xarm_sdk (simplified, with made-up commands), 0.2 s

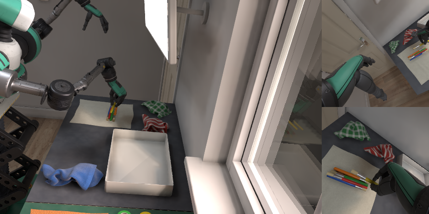R 547 106 95, -23 4 -97, 96 -16 -24, 1, tips 15 35 124, 16 58 125, 7 45 63, -10 42 56, -22 42 51. L 392 433 380, 0 0 -100, -100 0 0, 96, tips 15 12 123, 21 -106 124, 4 -106 125, -13 -107 122, -28 -104 102. Base. Camera 620 -1323 808, 10 89 -44, 99 -5 13
right.set_servo_cartesian([547.1, 106.1, 94.7, -166.2, -0.3, 80.6])
right.set_gripper_position(12)
right.move_thumb(15.0, 35.5, 124.3)
right.move_index(15.8, 58.1, 125.2)
right.move_middle(6.7, 45.5, 63.2)
right.move_ring(-9.9, 42.1, 56.2)
right.move_little(-21.9, 42.2, 50.8)
left.set_servo_cartesian([392.5, 433.2, 379.5, 180.0, -0.1, -90.0])
left.set_gripper_position(850)
left.move_thumb(15.1, 12.0, 123.1)
left.move_index(21.1, -105.7, 124.2)
left.move_middle(4.0, -106.2, 125.3)
left.move_ring(-12.5, -106.9, 121.5)
left.move_little(-28.1, -104.4, 102.2)
base.move(0.0, 0.0, 0.0)

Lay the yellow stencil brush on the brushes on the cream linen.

right.set_servo_cartesian([544.9, 141.5, 83.2, -165.8, -0.7, 84.7])
right.set_gripper_position(0)
right.move_thumb(16.0, 45.2, 121.2)
right.move_index(16.8, 50.0, 122.3)
right.move_middle(6.6, 45.4, 63.1)
right.move_ring(-10.1, 42.3, 56.1)
right.move_little(-21.6, 42.2, 50.7)
left.set_servo_cartesian([392.4, 433.0, 379.9, 180.0, -0.1, -90.1])
base.move(0.0, 0.1, 0.0)
